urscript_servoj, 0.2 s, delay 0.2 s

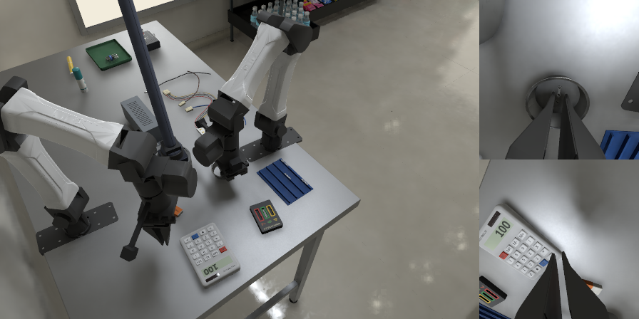R joints 50 -7 117 65 90 -96, 265 -124 98, 6 7 -100, -56 -82 -9, 8. L joints 70 -11 138 54 91 70, 84 115 22, 1 2 -100, 0 100 2, 12. Camera 670 -161 814, -56 32 -76, 49 87 0
servoj([0.8696, -0.1190, 2.0341, 1.1336, 1.5655, -1.6736]) # right
rq_move(226) # right
servoj([1.2270, -0.1992, 2.4071, 0.9466, 1.5818, 1.2223]) # left
rq_move(214) # left

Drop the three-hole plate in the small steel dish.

servoj([1.2270, -0.2013, 2.3990, 0.9657, 1.5830, 1.2223]) # left
rq_move(191) # left
